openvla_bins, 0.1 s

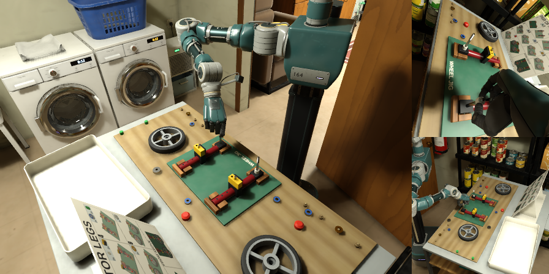R 50 -12 966, 4 77 64, 12 63 -77, 4, tips 18 33 107, 18 58 109, 6 45 63, -10 43 56, -22 42 51. Base. Camera 703, -5 -77 -64

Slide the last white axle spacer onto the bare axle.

128 129 129 128 128 128 0 128 128 128 128 128 128 128 128 128 128 128 128 128 128 128 128 128 128
